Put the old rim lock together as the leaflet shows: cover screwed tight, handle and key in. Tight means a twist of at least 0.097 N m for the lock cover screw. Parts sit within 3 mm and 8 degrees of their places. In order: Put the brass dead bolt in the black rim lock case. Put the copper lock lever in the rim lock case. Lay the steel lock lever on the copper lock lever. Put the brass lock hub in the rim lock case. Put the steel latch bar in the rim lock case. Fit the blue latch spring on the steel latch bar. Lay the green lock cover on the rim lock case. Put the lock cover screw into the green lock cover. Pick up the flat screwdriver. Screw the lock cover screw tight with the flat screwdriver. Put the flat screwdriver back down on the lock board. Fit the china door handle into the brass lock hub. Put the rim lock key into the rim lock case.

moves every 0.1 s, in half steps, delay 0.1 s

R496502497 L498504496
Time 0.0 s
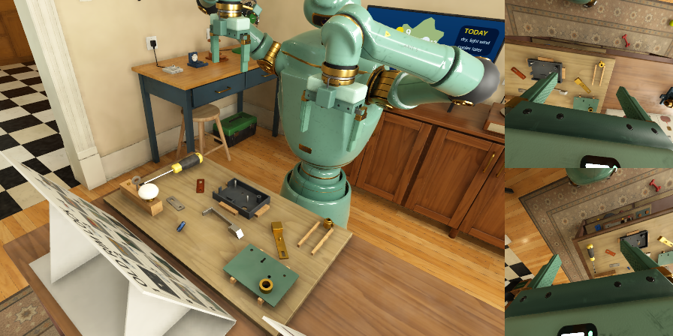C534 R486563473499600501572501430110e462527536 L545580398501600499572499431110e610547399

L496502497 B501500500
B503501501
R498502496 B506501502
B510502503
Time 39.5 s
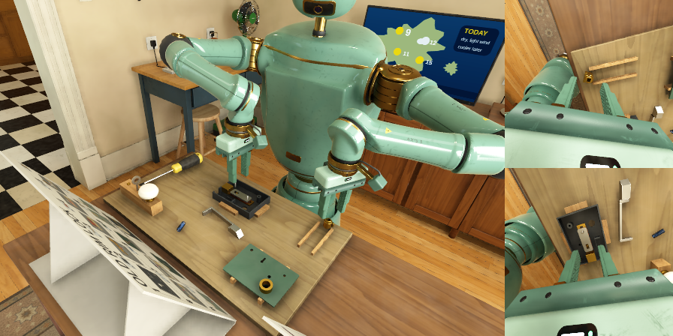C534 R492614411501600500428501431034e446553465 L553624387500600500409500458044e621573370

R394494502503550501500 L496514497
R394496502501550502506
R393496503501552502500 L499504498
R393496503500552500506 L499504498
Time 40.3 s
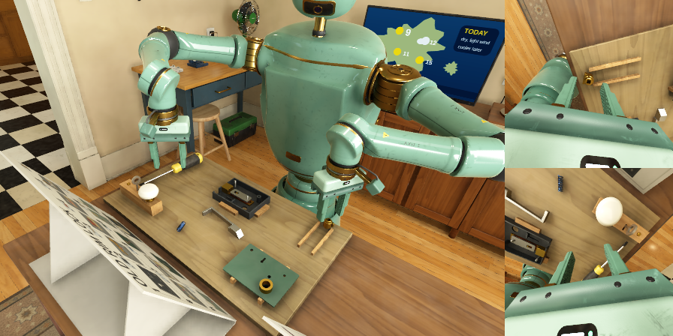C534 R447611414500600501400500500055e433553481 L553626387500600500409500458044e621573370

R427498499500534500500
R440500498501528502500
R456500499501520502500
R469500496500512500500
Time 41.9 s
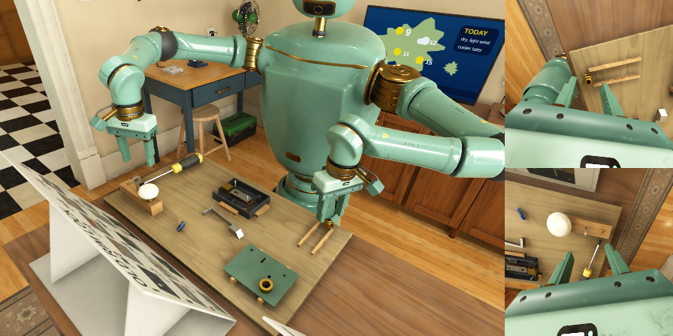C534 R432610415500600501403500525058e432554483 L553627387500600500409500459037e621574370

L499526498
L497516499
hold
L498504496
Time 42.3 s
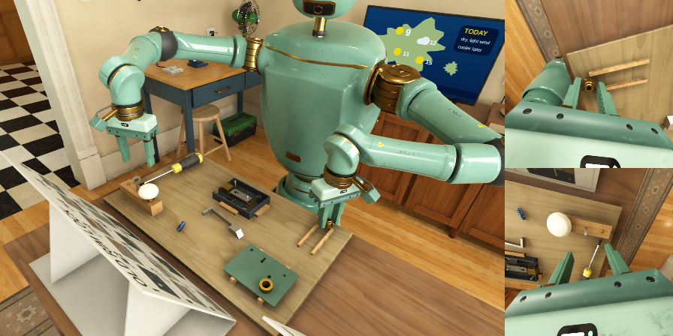C534 R432610415500600501403500525058e432554483 L553632387501600499408500460029e621576370

L498504496500500500470
hold
hold
hold
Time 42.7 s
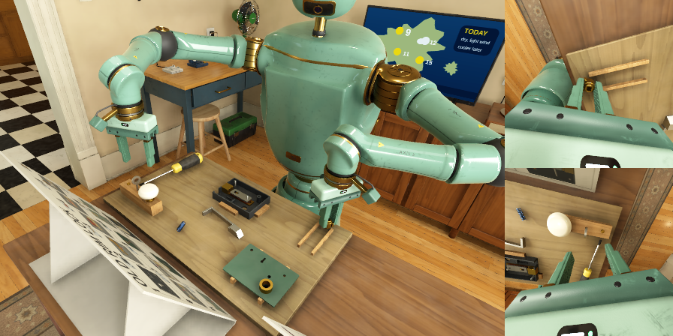C534 R432610415500600501403500525058e432554483 L553632387501600499408500460020e621576370

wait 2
L499492498
L497480499
L495462498500502500500
L486450499502508499500
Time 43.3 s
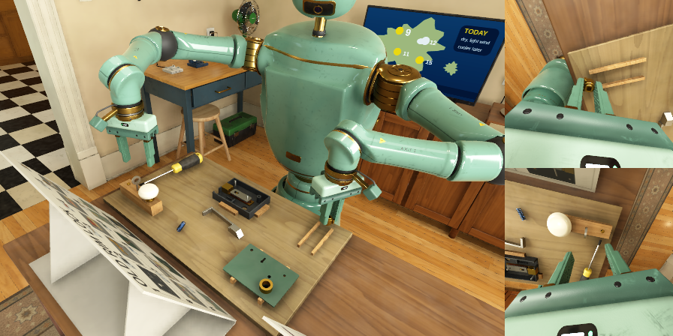C534 R432610415500600501403500525058e432554483 L553627387500600499408500460020e620574370

L456460508502524499500
L424478516500544500500
L404492520500556500500
L399498523500558500500
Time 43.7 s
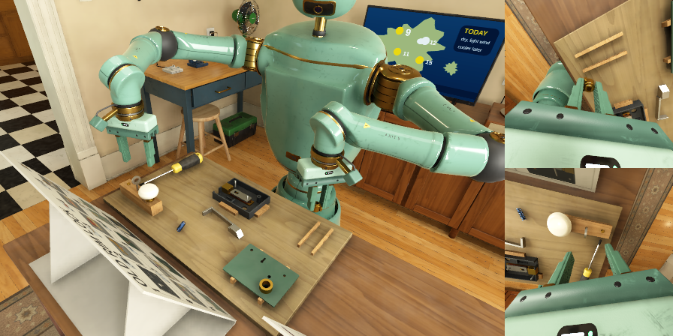C534 R432610415500600501403500525058e432554483 L539621391501600500401501488020e604573366

L399502523501558502500
L399502523501560502500
L396502522499560503500
L396502522499560503500
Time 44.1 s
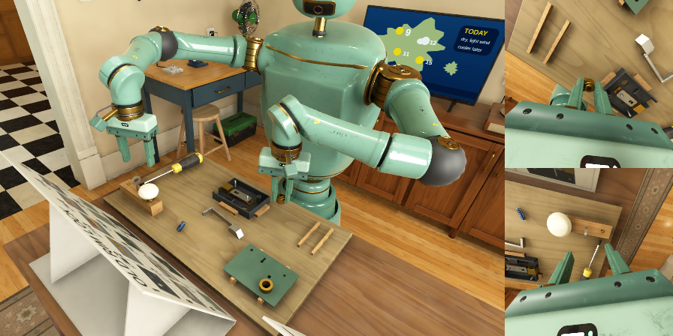C534 R432610415500600501403500525058e432554483 L517620397502600500405502532020e581576368

L407506521499554503500
L421512517499546503500
L448526510499528503500e464520517
L473536501499512503500
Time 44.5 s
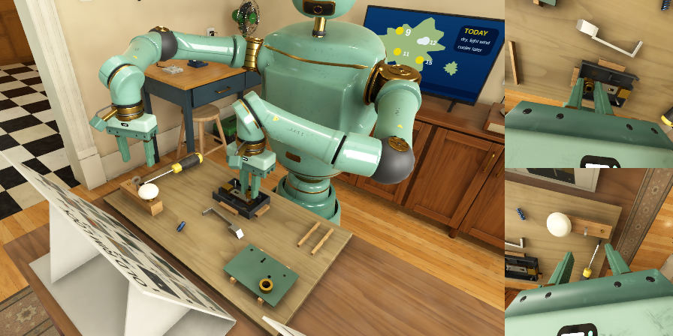C534 R432610415500600501403500525058e432554483 L502623401501600499421501561020e565581373

L489534497501504502500
L494524497
L496516497
L496510497
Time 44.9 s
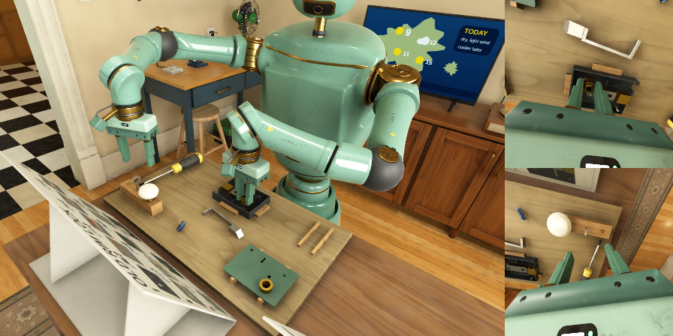C534 R432610415500600501403500525058e432554483 L501628401501600500422501563020e565586374

hold
hold
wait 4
L496510497498498501500
L495514496
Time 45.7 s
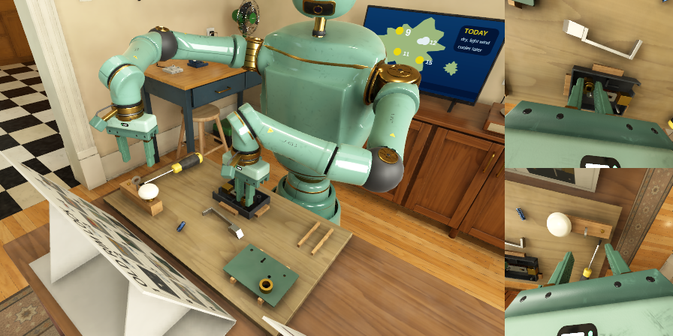C534 R432610415500600501403500525058e432554483 L501629401500600499422501562020e566586375

L494514497
L495512498
L496510497
L496510497
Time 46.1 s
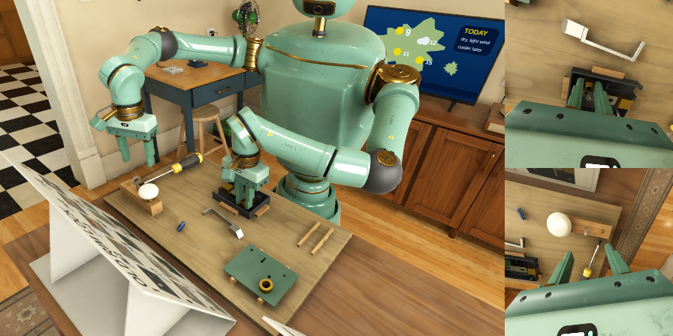C534 R432610415500600501403500525058e432554483 L501631401500600499422501562020e566588375

L496510497
L496510497
hold
hold
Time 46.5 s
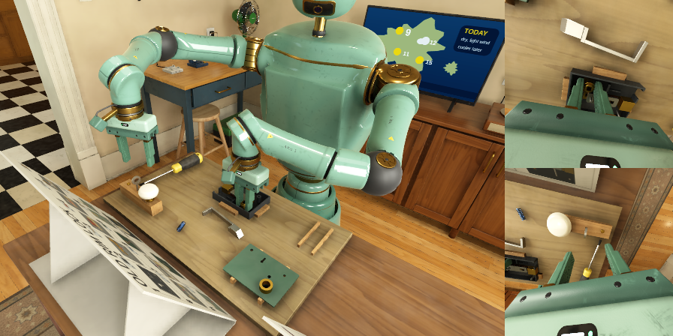C534 R432610415500600501403500525058e432554483 L501632401500600499422501562020e566589375

hold
hold
L496504497500500500510
L496502497500500500506
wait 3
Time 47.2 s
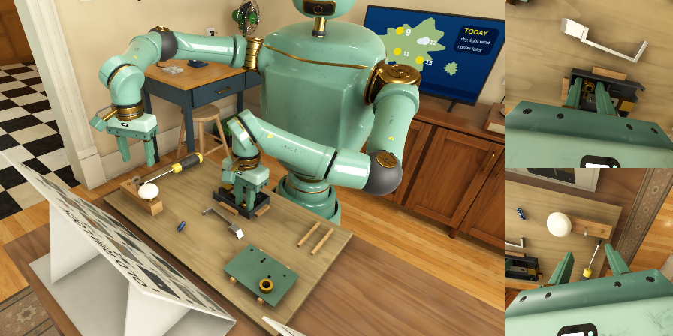C534 R432610415500600501403500525058e432554483 L501632401500600499422501562026e566589375

R488502502 L496492497
R476502511 L495478496500498500500
R458502527 L494462489500486500500
R440504541 L495456482500470500504
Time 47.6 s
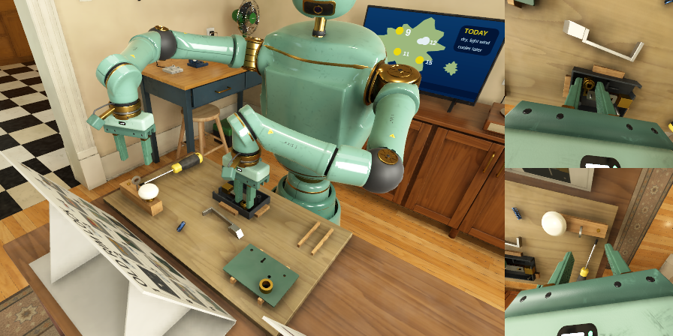C534 R428610419500600501403500525058e431554487 L501627400500600499419501559026e565584374

R435504544 L495468466501448502500
R441504538 L494488455503428501504
R452502528 L495500448502420499500e520466487
R460502524 L494500446500420500503
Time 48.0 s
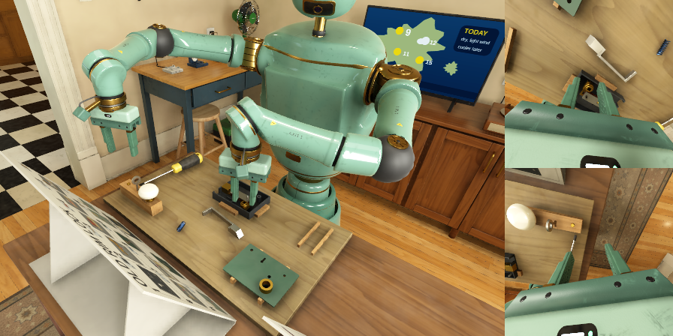C534 R417610427500600501403500525058e428554493 L500622393500600499402500521033e567578372

R470502516 L493502449500420500500
R478502510 L493502449501420502500
R486502503 L495506453501426502500
L495508457500434500504
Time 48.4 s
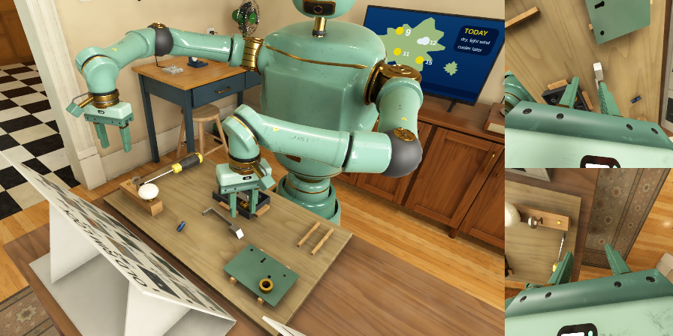C534 R412610431500600501403500525058e427554497 L500622382500600500408500462036e569574371

R494502497 L494516464500446500500
L494522472500458500500
L495526482500476500500
L495522491500490500500
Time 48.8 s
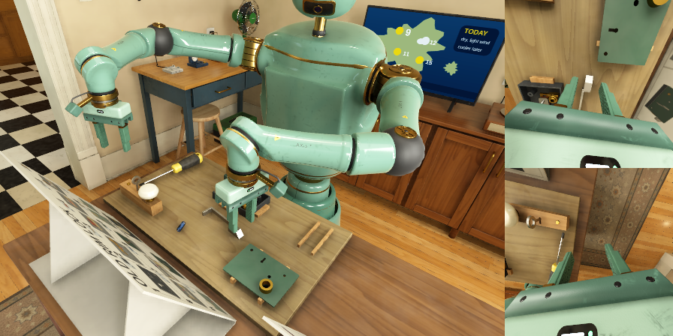C534 R411610432500600501403500525058e427553497 L500626376500600500429500430040e569573371

L495516496
L495510496
L495506496
hold
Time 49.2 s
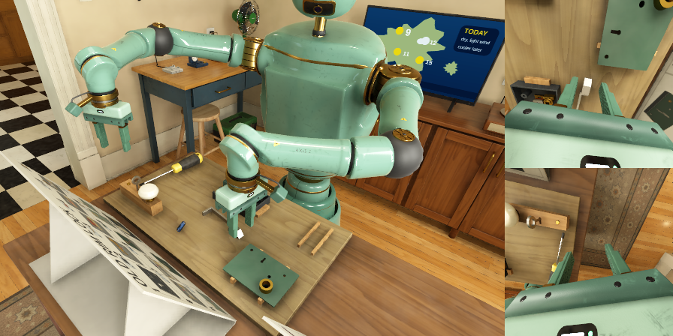C534 R411610432500600501403500525058e427553497 L500628376500600500430500429040e569575371

hold
hold
hold
R494504494
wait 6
L496514497500500500490
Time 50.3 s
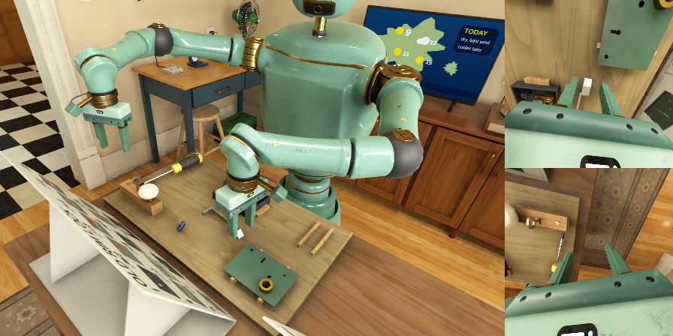C534 R411610431500600501403500525058e427554497 L500628376500600500430500429040e569575371

L496526497500500500486
L496528497
L496526497
L496522497
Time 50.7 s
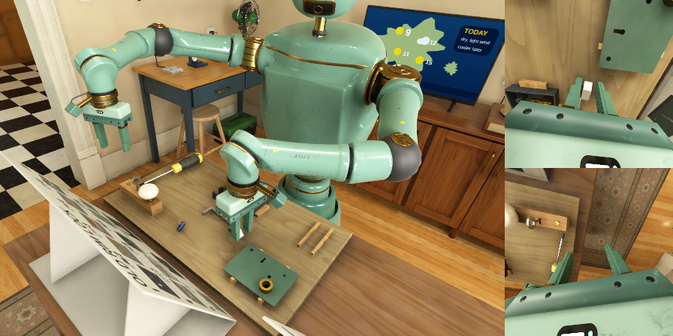C534 R411610431500600501403500525058e427554497 L500633376500600500430500429026e569577371

L496520497
hold
hold
L495504496
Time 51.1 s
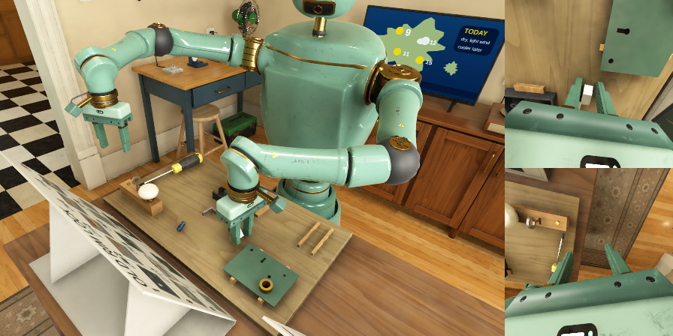C534 R411610431500600501403500525058e427554497 L500635376500600500430500429026e569579371

L495504496500500500474
hold
L496504497
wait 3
L495492496
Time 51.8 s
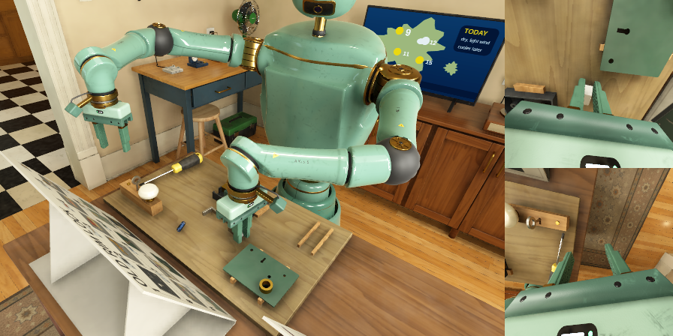C534 R411610431500600501403500525058e427554497 L500635376500600500430500429015e569579371

L496478497500502500500
L494458501500508500500
L491446505500518500500
L484458517500544500500
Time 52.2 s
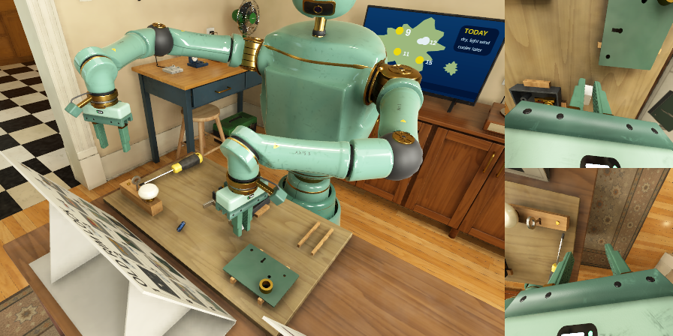C534 R411610431500600501403500525058e427554497 L500626377500600499425500434015e569574371

L479478529500570500500
L476494536500580500500
L476500536500582500500
L476504536500582500500
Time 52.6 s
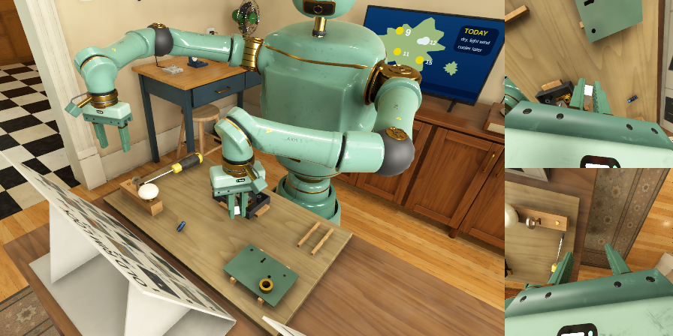C534 R411610431500600501403500525058e427554497 L496623385500600499401500485015e564575373

L476504536502582499500e487514509
L476504536502582499500
L476502536501582502500
L477502537501582502500
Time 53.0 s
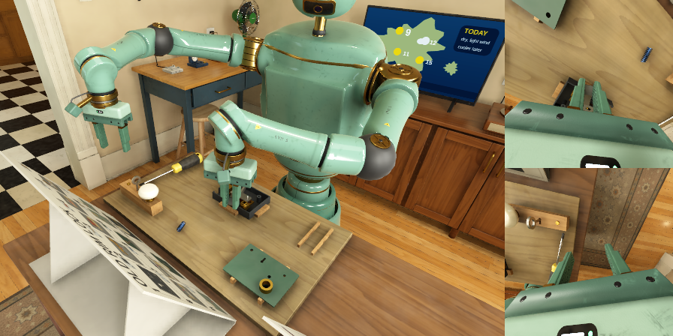C534 R411610431500600501403500525058e427553497 L492623393500600499411501546015e559581377

L476502536500580500500
L474504537502582499500
L476504536502582499500
L476502536500582500500
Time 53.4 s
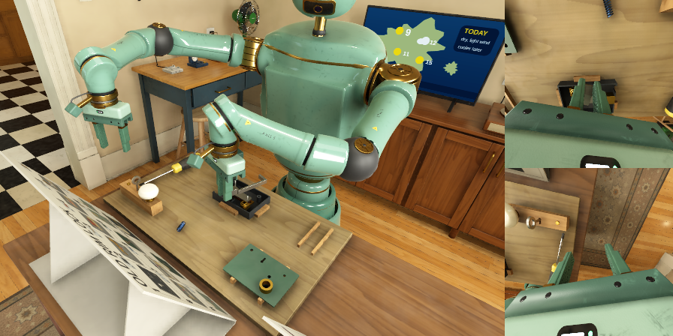C534 R411610431500600501403500525058e427553497 L487623402501600500455501589015e553585381

L476502536500580500500e478512519
L476502536500580500500
L474504537500582500500
L477504533500574500500e482490512
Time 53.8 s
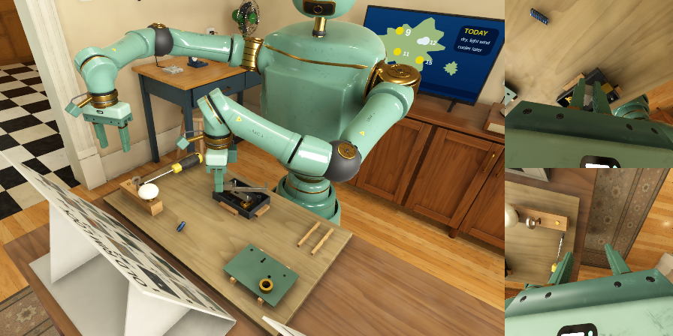C534 R411610431500600501403500525058e427554497 L484623409501600499508501600015e548589386

L479504529502568499500e484488509
L483506523502556499500e488490507
L484512517501544502500e494486501
R495502496 L488518511500528500500e499488498
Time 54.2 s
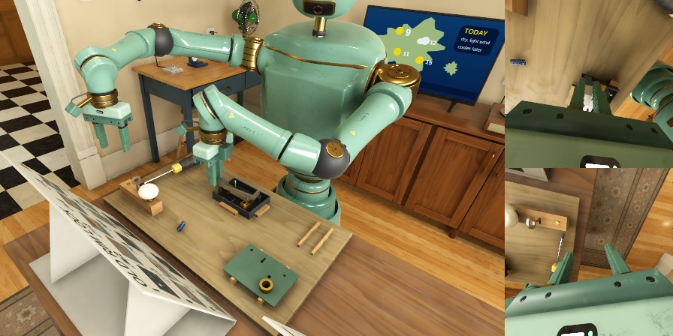C534 R411610431500600501403500525058e427553497 L480624416501600499556500583015e544591391

L491518505500514500500
L493516499500506500500
L493508499
L495504498
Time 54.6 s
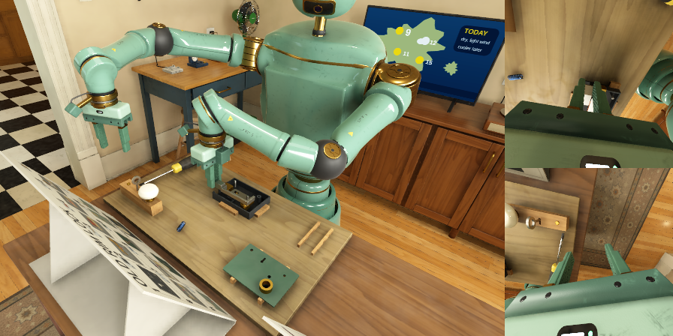C534 R411610431500600501403500525058e427553497 L480627417501600499561500579015e543592393

hold
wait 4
L493502499
hold
hold
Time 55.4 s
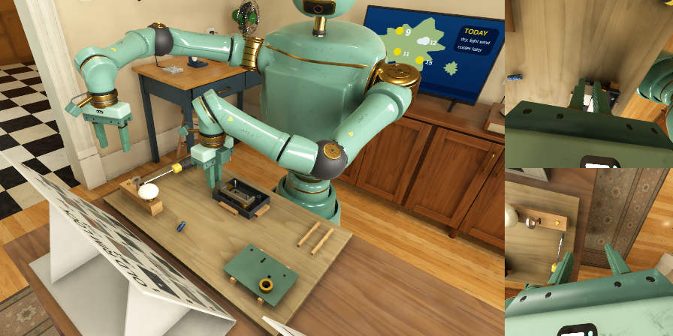C534 R411610432500600501403500525058e427553497 L480627417501600499561500579015e543592393

hold
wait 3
L490508494500502500500
L487514493501502502500
L490514494
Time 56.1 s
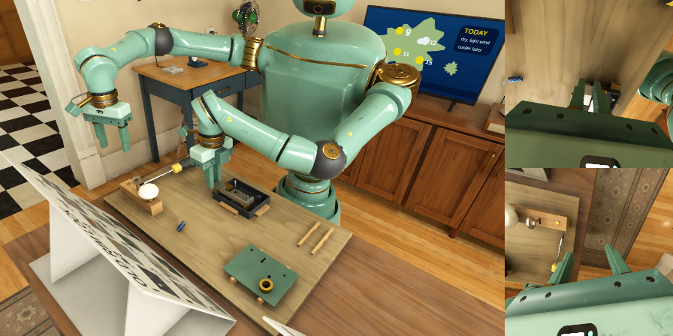C534 R411610432500600501403500525058e427553497 L479628417501600500562500578015e543594394

L493508495
L494504497498500501500
hold
hold
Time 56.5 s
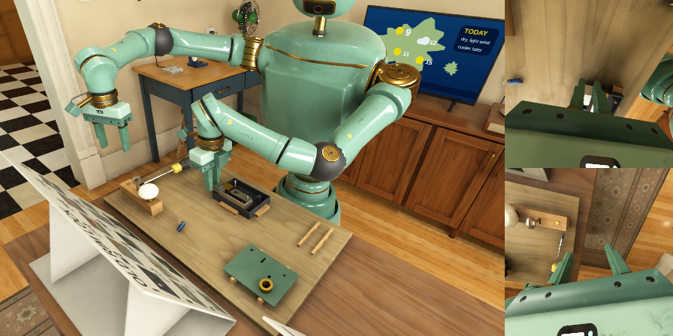C534 R411610432500600501403500525058e427553497 L479629417500600499562501578015e543594394

hold
L495508496
L495510496502498499500
hold
L495504498
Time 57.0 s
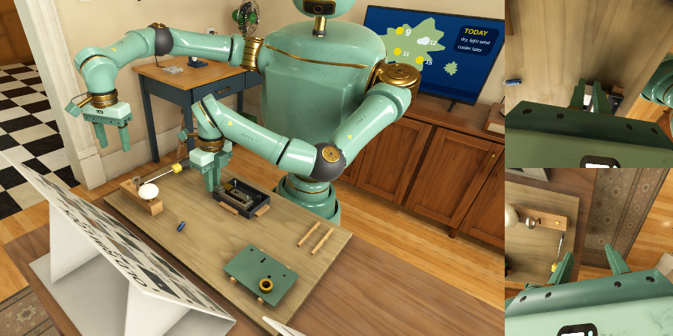C534 R411610432500600501403500525058e427553497 L479630416500600500562500579015e543595394

hold
hold
L495502496500504500500
L497504495500506500500
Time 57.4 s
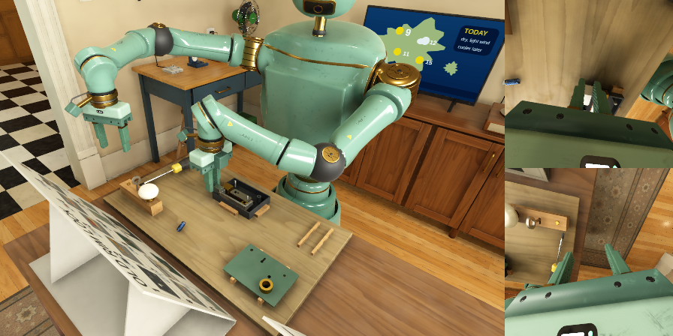C534 R411610432500600501403500525058e427553497 L479630417500600500562500579015e543595394

L497510495
L495516496
L494518497
L494518497
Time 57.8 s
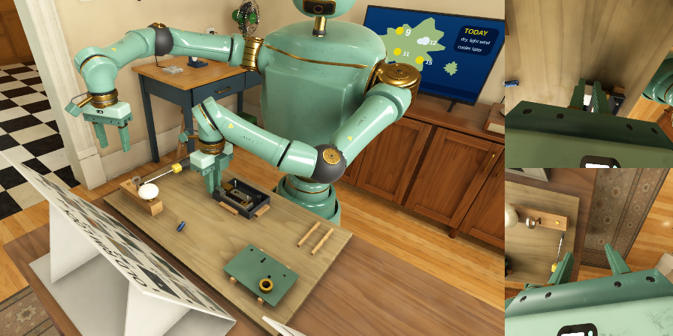C534 R411610432500600501403500525058e427553497 L479632416500600500563500577015e544597394

L492514498
L490510498500498500500
L491508500
hold
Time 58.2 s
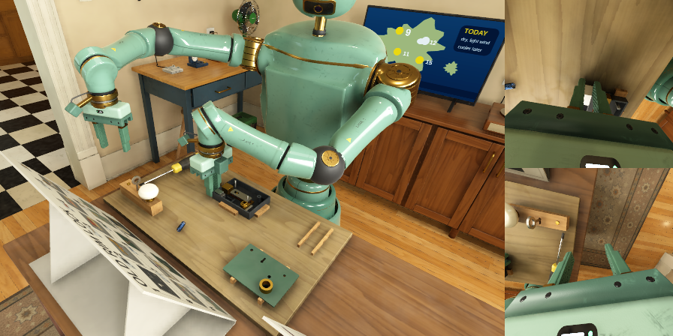C534 R411610432500600501403500525058e427553497 L479634416501600500563500578015e544598395

hold
L495506498500500500510
L495506498500500500509
hold
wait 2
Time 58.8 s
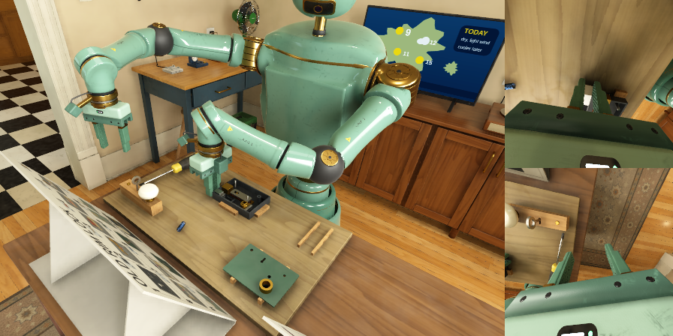C534 R411610432500600501403500525058e427553497 L479634416501600499563500578015e544598395

hold
hold
hold
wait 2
R507504487 L494492497
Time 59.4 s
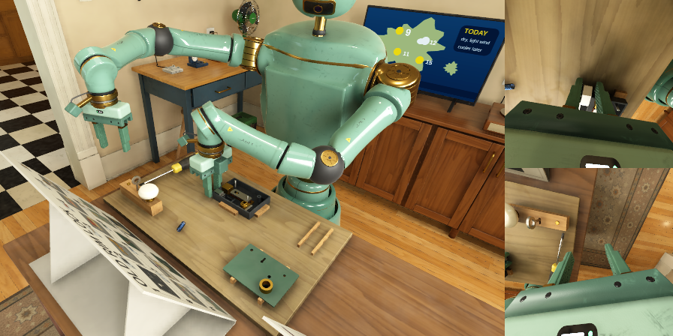C534 R411610432500600501403500525058e427553497 L479634417501600499563500578024e544598395

R517504477500500500497 L494478497
R534506461 L496460497
R547508448500500500497 L497442495
R561510436 L501428488500496500500
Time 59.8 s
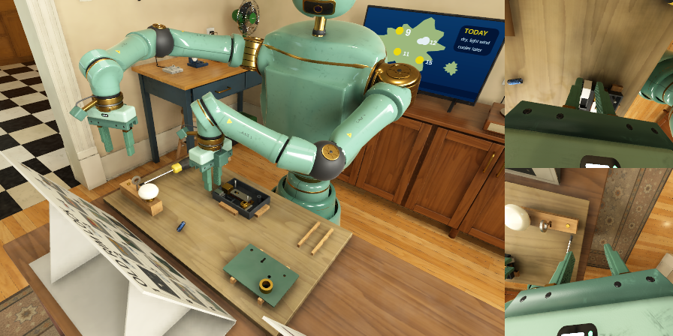C534 R419611425500600501403500525052e429554492 L479625416500600499563500578024e543591392

R569510429502500499496 L507426476500492500506
R572510427 L525448446502482499500
R573510425500500500497 L540474417502470499507
R575510424 L547490402501466502500e571476442
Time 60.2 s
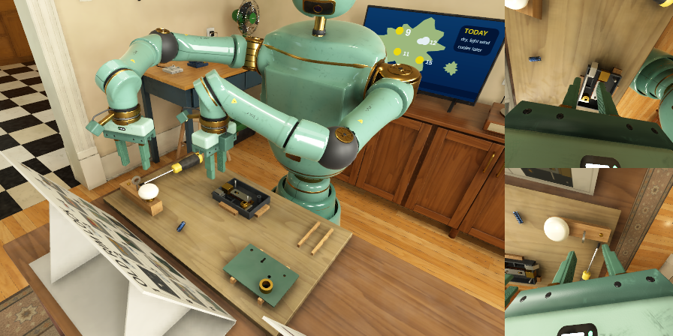C534 R435613410500600501403500525045e435555477 L485613406501600499551500586035e548580383

R573510425500500500496 L549494401501466502506e574480447
R573510425 L548496399500464500500e576476450
R572510423499500498496 L548498399499464498505e574474456
R569512422 L548498399500464500500
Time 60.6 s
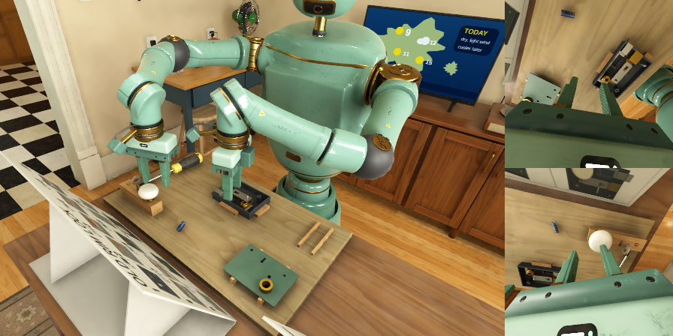C534 R451614395500600501403500525037e447557462 L497612384500600500527500596046e562579374

R566516424 L548496399500464500505
R551532439 L548496399500464500500
R529550457 L546498400500466500505
R509554475 L541498408500468500500
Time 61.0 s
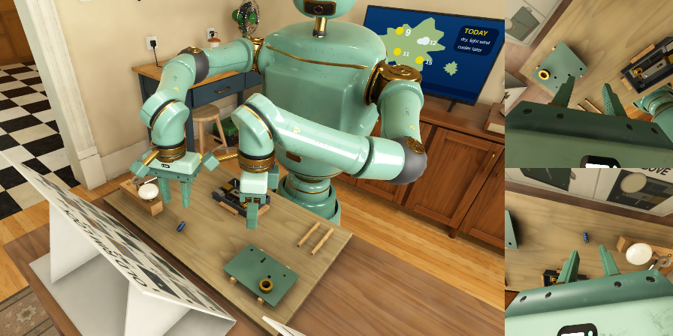C534 R463620383500600501403500525037e461562451 L508611363500600500500500600056e574577370

R500548484 L538498414497472499500
R495534487 L532498428497476499500
R496524488 L523498442498482501503
R494516489 L515500456498486501500
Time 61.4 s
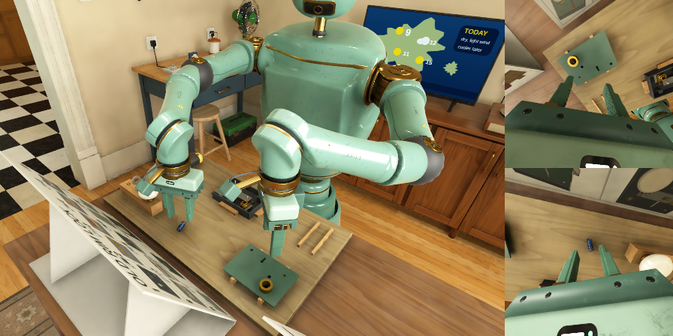C534 R464627383500600501403500525037e463566451 L516610350501600500483500599059e578576368

R494512489 L508502468500490500500
L503502480
L498502488498498501500
hold
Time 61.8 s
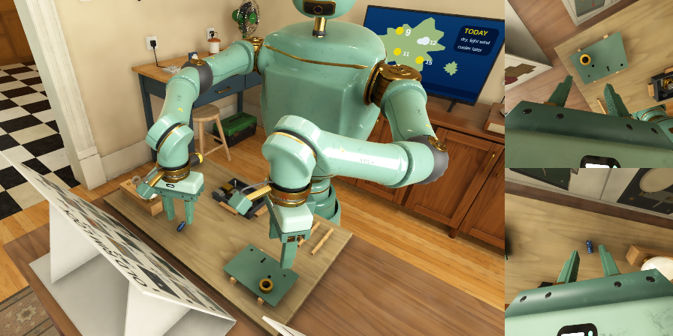C534 R464628383500600501403500525037e462567451 L518610345500600500477500597059e580575368

hold
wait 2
L495502491
R497504490
hold
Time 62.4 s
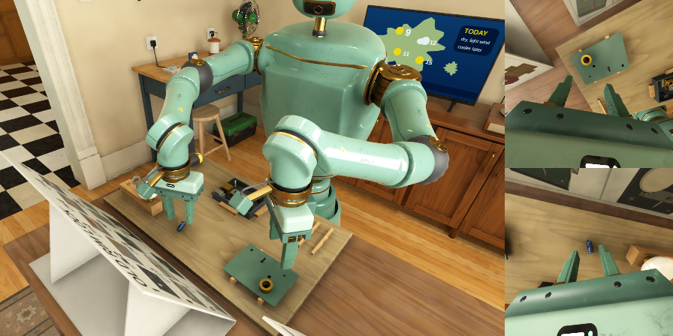C534 R464628383500600501403500525037e462567451 L518610344500600499477501597059e580575368

L494504494
hold
hold
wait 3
R496520488501508502482
